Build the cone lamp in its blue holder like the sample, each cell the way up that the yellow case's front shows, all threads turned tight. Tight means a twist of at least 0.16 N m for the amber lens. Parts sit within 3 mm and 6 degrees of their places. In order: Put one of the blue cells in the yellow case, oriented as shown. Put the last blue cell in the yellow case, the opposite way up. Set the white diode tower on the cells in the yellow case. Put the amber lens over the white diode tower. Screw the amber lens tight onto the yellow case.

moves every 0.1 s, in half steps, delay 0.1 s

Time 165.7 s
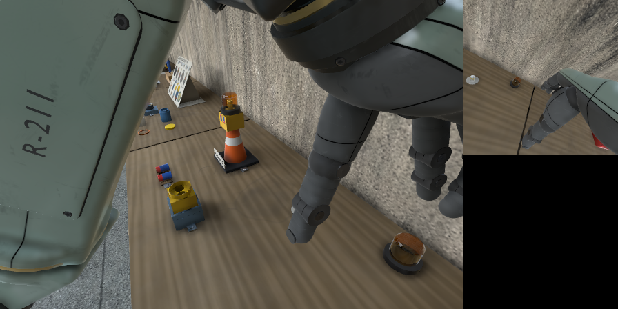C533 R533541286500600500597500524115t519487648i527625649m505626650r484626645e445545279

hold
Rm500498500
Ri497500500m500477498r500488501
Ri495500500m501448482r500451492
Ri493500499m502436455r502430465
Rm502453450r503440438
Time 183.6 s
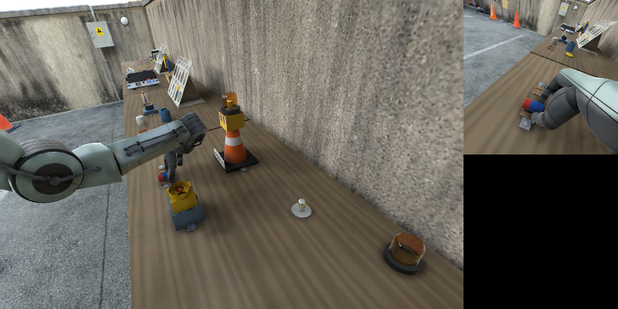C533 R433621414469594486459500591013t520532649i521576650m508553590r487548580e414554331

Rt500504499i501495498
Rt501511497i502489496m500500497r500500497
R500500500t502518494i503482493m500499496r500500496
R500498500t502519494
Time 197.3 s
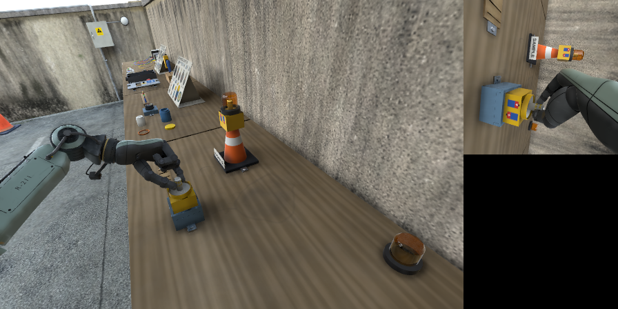C533 R457594368571558459552496585004t520538648i521570650m508554576r487551568e374575285

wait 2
R500502500t501508498i501491497r500501500
Rt500503499i500497499r500501500
R500502500t500499500i500501500r500499500
Rr500499500
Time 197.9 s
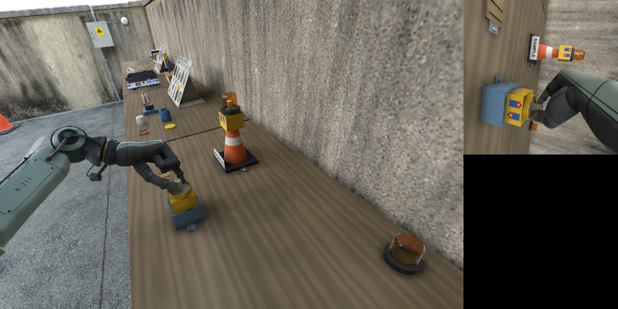C533 R457595368571558459552496585005t519538648i521570650m508554576r487552567e374575285

R500498500t501499500i500501500
R500490500i500501500
R500478500t500497500i499503500
R500468500t500493500i499509500m500499503r500499503
R500460500t500490501i499512500m500497505r500499506
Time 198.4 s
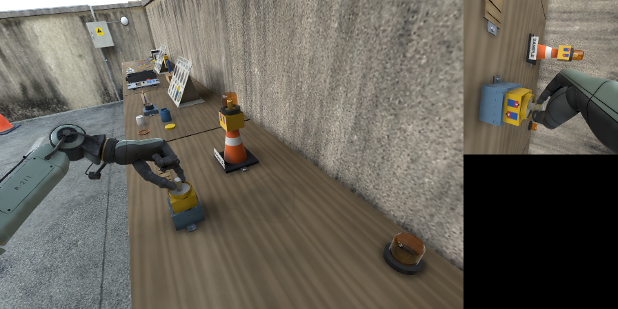C533 R457593368571558459552496585008t520536648i521573650m508554576r487551568e374575285

R500460500t500489501i499513500m500499509r500500508
R500476500t500493500m500501506r500499507
Rt500497500m500501507r500499506
R502498500m500499504
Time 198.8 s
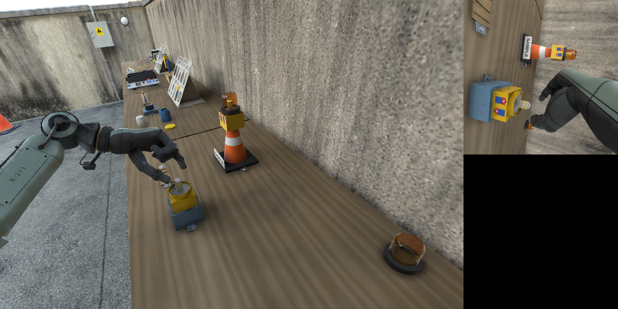C533 R457585368571558460552496585026t519524649i520587650m508552584r487550576e375575287

Rm500499504
R500500500m500501502
Rt500496501i500505501m499501506
Rt500485502i502513502m499505525
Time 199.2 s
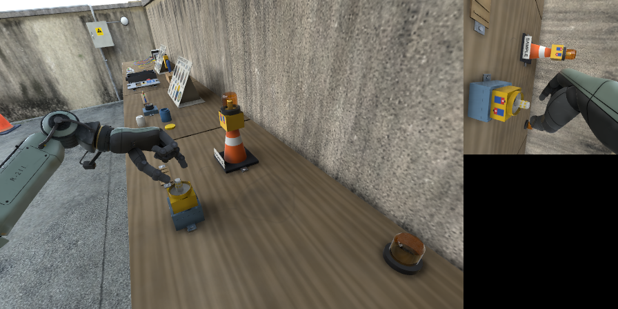C533 R457585368571558459552496585027t519524649i520588650m508552589r487549579e375575287

Rt500476501i506527501m498529550r500500501
Rt500470498i507529498m499557553
Rt500477497i507519498m500566533
Ri506511497m503545510
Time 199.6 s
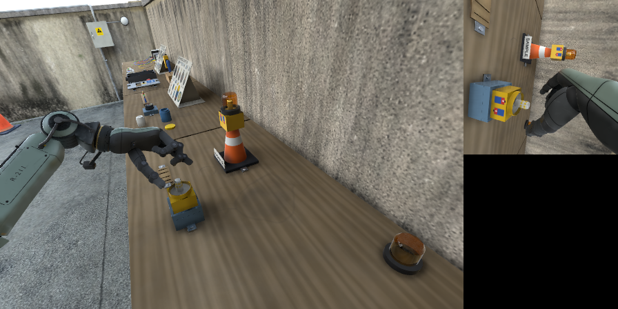C533 R457585368571558459552496585077t519500650i525615652m505578640r487549580e375575287

Rm502522500
hold
R502500500t500501500i501500500m500497500
R510500497502500500500t500504501i500498499m500492500
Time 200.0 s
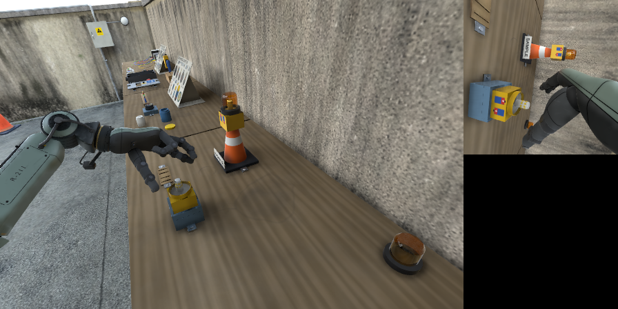C533 R457585368571558459552496585115t519487648i530621651m508625650r487549580e375575287

R521500491502500502500t500508501i500495499m500489500
R540502482503498506500t500510501i500492499m500489500
R561502473503498508500t500511500i500491499m500489500
R578504466505498509500t500511500i500490500m500489500
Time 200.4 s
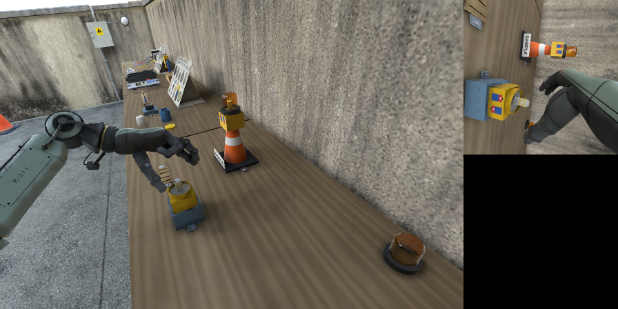C533 R461585366570559460552496585103t520493649i530616650m508615650r487549580e375575287

R591504462506498511500t500511500i500495500m500495500
R597504457506498511500t500505500i500495500m500495500
R597504457506498511500t500504500i500495500
R597504457506496511500t499500500i500499500m500499500
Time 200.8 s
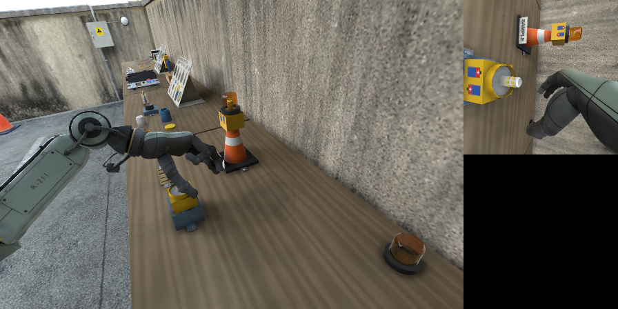C533 R482587357565567464551497586078t520508649i530606650m508604650r487549580e378575290

R599504457508496511500t500505500i500498500m500497500r500500498
R599506457506498511500t500502500m500499500r500499500
R597504457506498511500t500503500i500497500m500498500
R597504457506498511500t500499500i500499500m500501500r500500501
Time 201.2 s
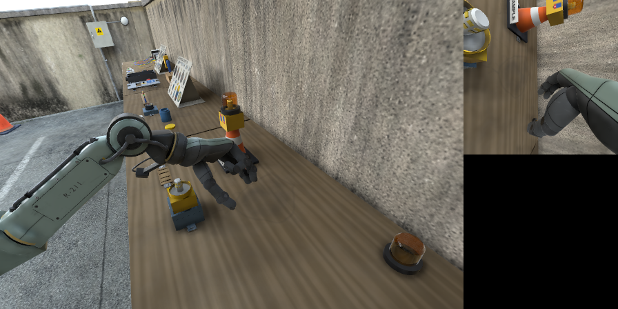C533 R503588348559574468549498587071t519511649i530602650m508601650r487549579e390573295

R595504458506498511500
R587504461505498509500t500499500
R576504467505498509500
R553502478
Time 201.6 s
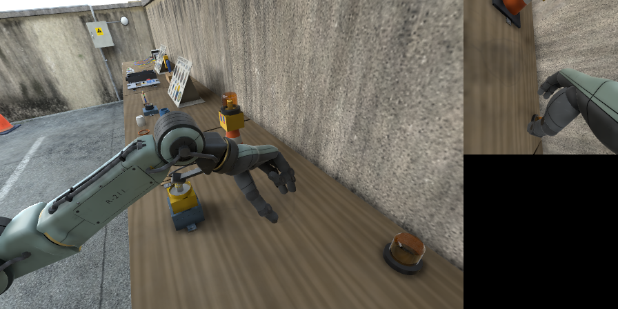C533 R524590339553580473548499588072t519510649i530601650m508602650r487548580e407569297

R532500487503500504500
R513500494
hold
hold
